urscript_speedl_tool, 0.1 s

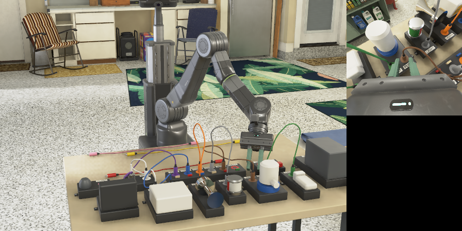R 266 642 1471, -19 71 -68, -96 0 27, 24. Base. Camera 710, 0 30 96, 100 1 0

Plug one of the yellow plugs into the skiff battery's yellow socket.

speedl(in_tool([-0.004, 0.015, -0.224, -0.04, -0.15, 0.08]), a=5)
rq_move(199)
set_base([0.000, 0.000, 0.00])
